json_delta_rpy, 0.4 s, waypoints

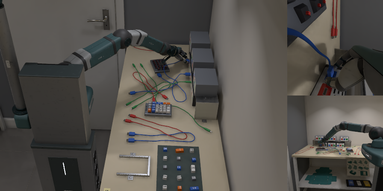R 654 -586 37, 4 -74 -67, 100 0 6, 11, tips 17 29 124, 17 66 126, 7 45 63. Base. Camera -1250 -425 1184, 80 4 -60, 6 -100 0

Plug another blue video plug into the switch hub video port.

{"arm": {"position": {"x": 1.2, "y": 1.2, "z": 0.0}, "rotation": {"roll": 0.0, "pitch": 0.0, "yaw": -0.1}, "grip": 0.17, "thumb": {"thumb_x": -0.8, "thumb_y": -4.3, "thumb_z": 0.5}, "index": {"index_x": -1.7, "index_y": 3.6, "index_z": -0.3}, "middle": {"middle_x": -0.5, "middle_y": -1.8, "middle_z": 9.4}}, "base": {"forward": 0.1, "left": 0.0, "turn_left": 0.1}}
